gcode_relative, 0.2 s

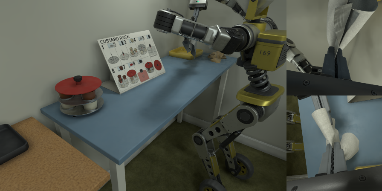R 446 -80 323, -14 43 -89, 97 25 -4, 2. L 418 -17 278, 30 -94 -17, 95 31 -1, 2. Base. Camera -344 1077 463, 66 -59 -46, -66 -75 0

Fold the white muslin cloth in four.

T1 G91 G1 X1.1 Y-4.0 Z3.2 A5.0 B1.6 C0.0 S0.0
T2 G91 G1 X0.1 Y0.3 Z9.4 A5.3 B1.9 C0.0 S0.0
